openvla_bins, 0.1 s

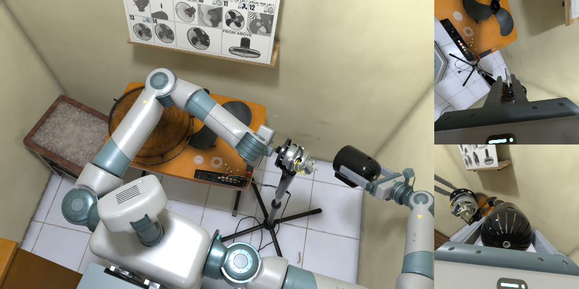R 482 75 1380, -51 -42 75, 86 -20 48, 108. L 176 4 1381, 30 -1 95, 42 -89 -14, 25. Base. Camera 2259, -3 -44 -90

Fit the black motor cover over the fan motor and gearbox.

116 137 116 150 124 120 205 128 128 128 128 128 128 50 128 128 128
